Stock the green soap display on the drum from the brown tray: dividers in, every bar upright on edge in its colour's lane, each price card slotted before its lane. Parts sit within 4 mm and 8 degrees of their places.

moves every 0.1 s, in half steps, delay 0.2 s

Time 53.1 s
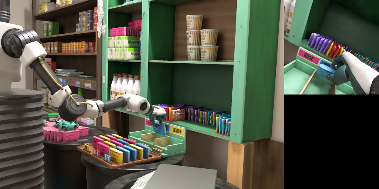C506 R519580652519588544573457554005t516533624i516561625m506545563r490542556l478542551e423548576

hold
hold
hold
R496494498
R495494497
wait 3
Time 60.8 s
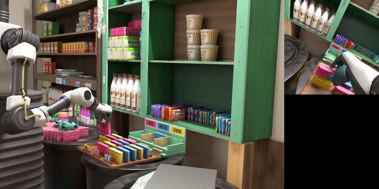C506 R455576639508593536577471557005t515531624i516559625m507544564r491540558l479540552e384559551

R595498570506502492500
R596498568506502492500r500501499
R595498570504502491500
R596498568504500491500
R593498567506500492500
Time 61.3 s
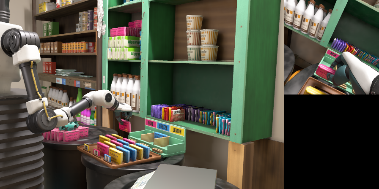C506 R480577657514590540576464555006t515531624i516559625m507545563r490542557l478541551e399561573

R581502559506500492500
R564506547
R543508531503502495500
R523504517
R506502507
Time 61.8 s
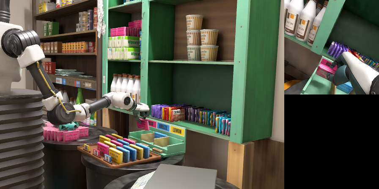C506 R501578672518588544573459554006t515531624i516559625m507545563r490542556l478541551e411555591

hold
hold
R498496499
hold
R498498499
R496500498498504499500
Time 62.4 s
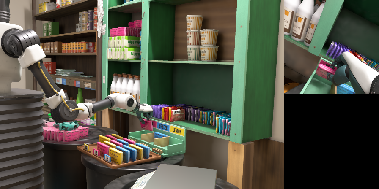C506 R503579673519588544573457553006t515531624i516559625m507545563r490542556l478541551e411555592

R496508498
R497514501
R501524503
R503534503
R503540503
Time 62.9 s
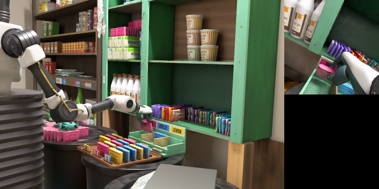C506 R503583673520588543574457552006t515531624i516559625m507545563r490542556l478541551e411555593

R503540503501502498500
R503532503t502507498i501494498
R501522503t500499500i500499500
R500508500t500498500i500502500
R498500499t500497500i500503500
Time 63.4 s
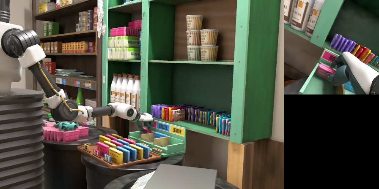C506 R505593674521588543574457551007t515530624i516560625m507545563r490542556l478541551e411555596

R496494498
R496488498t500499500
R496478498t500501500i500502500m500500502r500499502l500499502
R498472499t500501500m500499507r500499506l500498505
R496466498t500499500i500504500m499500506r500499506l500499504
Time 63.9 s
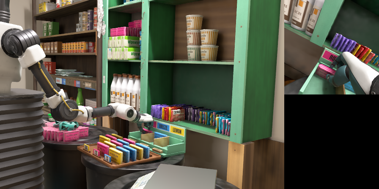C506 R505592674521588543574457551011t515528624i516563625m507545563r490542557l478541551e411555596

R491460496t500498500m499500503r500499503
R479462488497500501500m500498504r500500502l500500502
R466476478i499501500m500499504r500500502
R448492465495500502500m500500505r500500502
R426500450494500504500m500500502r500500502l501500502
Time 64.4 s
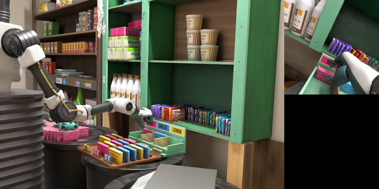C506 R501584672521588542575458552013t515527624i516567625m507542571r490540563l478540557e409556592

R410500441491500505500m500501502r500500502
R406502437489500504500
R402502435489500504500l500500501
R402504435490500507500
R400504434490500507500
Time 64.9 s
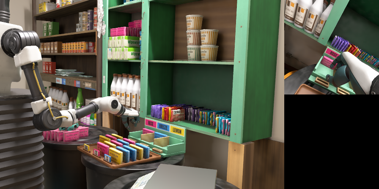C506 R480585657519592535576464554014t515527624i515568625m506544574r490540566l479539559e393562575

R400502434489500506500
R406504437489500504500
R418508444491500505500
R435514459494500504500
R457516474495500502500
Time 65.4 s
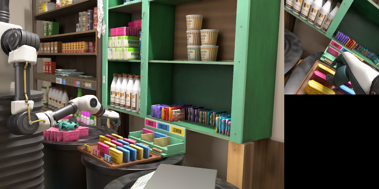C506 R457587641515595527578472556014t515527624i515568625m506544574r490540566l478539559e374562560

R475514486
hold
hold
hold
R499504502
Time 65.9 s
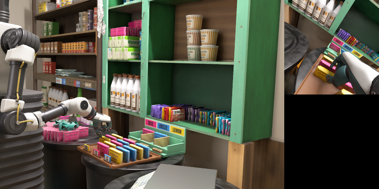C506 R451590636514596525578474557014t515527624i515568625m506544574r490540566l478539559e367561557

R499510502
R497518501
R498522499t500504500i500495500
R498522499
R499514502t500504500i500495500
R499506502499500502500t500504500i500501500
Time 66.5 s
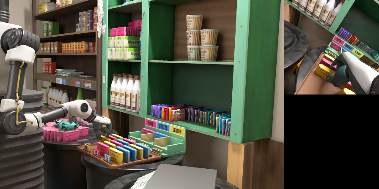C506 R451594636514596525578474557011t515528624i515566625m506544574r490540566l478539559e366561557

hold
Rt500504500
Rt500504500
Rt500499500i500499500
R497494501t500504498i501493498m500500499r500500499
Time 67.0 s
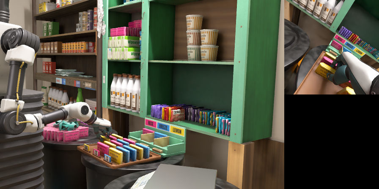C506 R451596636513596525578475557006t515533624i515566626m506544575r490540566l478539559e367561557

R497482501t501509497i502487497m500500497r500500497l501500498
R499466502t501513496i502486496
R504438502t501513496m500500497r500500497l501500497
R511418501501500498500t501514495m500500497r500500497
R531418499m500500497l500500498
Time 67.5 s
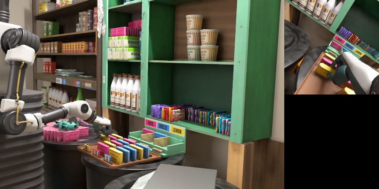C506 R451592636513596525578475557004t515534624i516562625m507544572r490540563l479539557e368561557

R554436496502500496500m500500497r500500497l500500498
R584464495504500495500m500500497l500500498
R603486492504500495500m500500497r500501497l500501498
R614496491505500494500
R616496492503500493500t502513496m500500497l500501498
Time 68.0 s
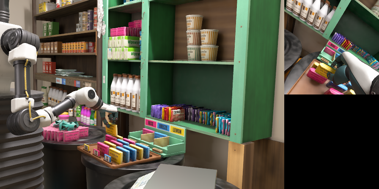C506 R464577636515595527577472557004t515534624i515562625m507544567r490540559l479540554e391556548

R616496492503500493500m500500497r499501498
R618496493505502494500
R619498491506502492500
R617498490504500491500m500501499r500502499l500501499
R614498491503500493500
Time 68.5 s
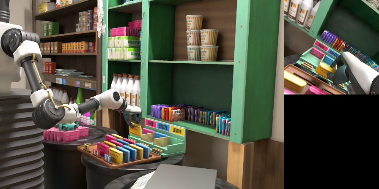C506 R495577634520593530576466555004t516534624i515562625m507544563r490542556l478541552e412548549

R614496491505502494500
R610498491505502494500
R598500492503500493500
R572506496503500495500
R549510498503500495500
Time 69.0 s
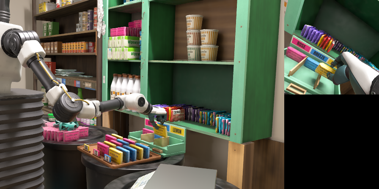C506 R524578631524591534575460553004t516534624i515562625m507545562r490543556l478542551e427543562

R522508499
hold
hold
hold
hold
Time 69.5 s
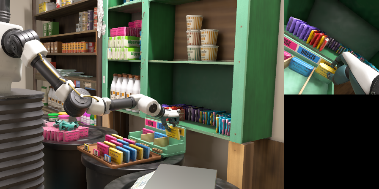C506 R534580630527590535573457553004t516534624i515562625m507545562r490543556l478542551e430541568

hold
hold
R496494500
hold
R496494498
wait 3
R496496498496500500500
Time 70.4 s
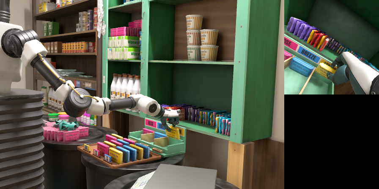C506 R534580630527590535573457553004t516534624i515562625m507545562r490543556l478542551e430541567

R496498498495500502500
R496500498
R497506501
R499516502
R501524503
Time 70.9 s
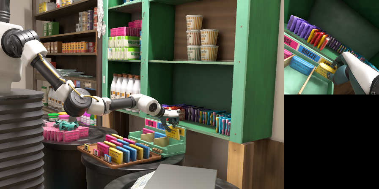C506 R534581630526591533574459554004t516534624i515562625m507545562r490543556l478542551e430541568

R501530503498500499500
R501532503
R501532503
R501528503t501510497i501491497
R501518503t500503499i500497499
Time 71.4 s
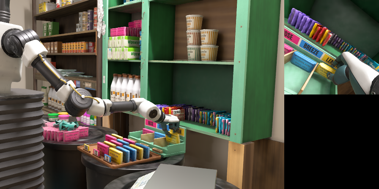C506 R535589631526591533574460554004t516534624i515562625m507545562r490543556l478542551e431542574

R499510502t500499500i500501500
R497502501t500498500i500502500
R496496500
R494488499
R494482499
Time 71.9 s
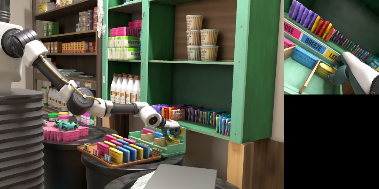C506 R535593631526591533574459554008t515532624i515564625m507545562r490543556l478542551e431541576

R496476498
R498468499t500498500i500502500
R494460499t500496500i500501500m500499503r500499502l500499501
R484456497t500496500i500502500m500499506r500496504l501497503
R467468500499500502500t500497500r500499505l500499504
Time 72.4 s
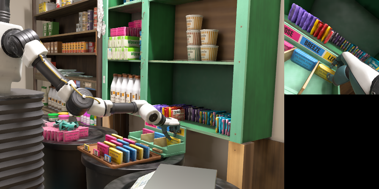C506 R535589631526591533574460554009t515531624i515566625m507545563r490543556l478542551e431542573

R449484505m500500504r500499503l500499503
R422496512498500504500r500501505l500501504
R400500516497500505500t500499500m499500502l501499504
R389502517497500505500m499500502l501499504
R384502517497500505500m500500502r500500502
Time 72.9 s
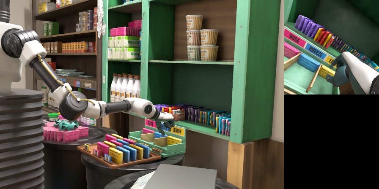C506 R523584632524592531575462554013t515527624i515567625m507544569r490541563l478540556e422547563

R382500518497498507500m500500502
R382500518497498507500m500500502r500499501
R383502519497500507500m500500502r500499501
R383504519497500505500m500500502
R382502518496498505500m500500502
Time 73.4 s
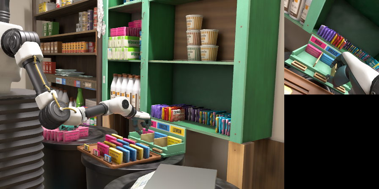C506 R494585636520594529576467556014t515527624i515567625m506544572r490541565l479539559e405555555

R384502517495498506500
R394504515497500507500
R407508515497500505500
R433514511
R456516509498498504500
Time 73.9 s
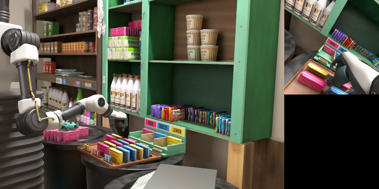C506 R465587640515595526578472556014t515527624i515567625m506543574r490540566l479539559e381562560

R480512504
hold
R497500501500500500500
hold
hold
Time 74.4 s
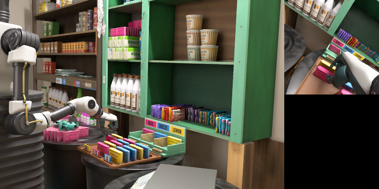C506 R458590642513596525578474557014t515527624i515567625m506543574r490540566l479539559e375563562

R500496500
hold
hold
hold
hold
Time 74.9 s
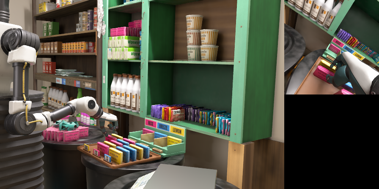C506 R458590642513596525578474557014t515527624i515567625m506543574r490540566l479539559e375563562

R499498502
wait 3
R499502502
R499508502
R499516502
R499522502t500503500i500496500
R499520502
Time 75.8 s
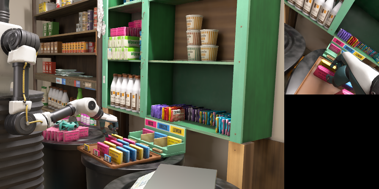C506 R458592642513596525578474557014t515527624i515567625m506543574r490540566l479539559e374563563

R498512499
R498504499t500503500i500496500
Ri500496500
Ri500496500
Rt500498501i500499500
